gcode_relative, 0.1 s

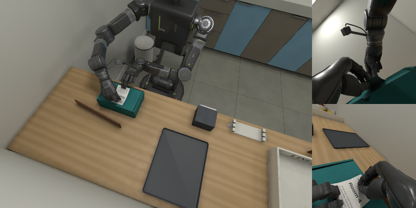R 662 -78 951, -3 30 -95, 76 63 17, 0, tips 15 41 124, 23 50 125, 6 49 124, -10 41 61, -21 40 55. L 581 -82 962, 92 7 -38, -37 -5 -93, 0, tips 15 -40 124, 24 -51 125, 6 -51 125, -10 -43 56, -22 -42 51. Base. Camera 1041 267 1772, -47 -14 -87, -39 92 7

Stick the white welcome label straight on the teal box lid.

T1 M100 (thumb) 0.0 5.0 -2.0
T1 M100 (index) 0.0 -3.0 -1.0
T1 M100 (middle) 0.0 -2.1 -2.0
T1 M100 (ring) 0.1 0.9 -1.1
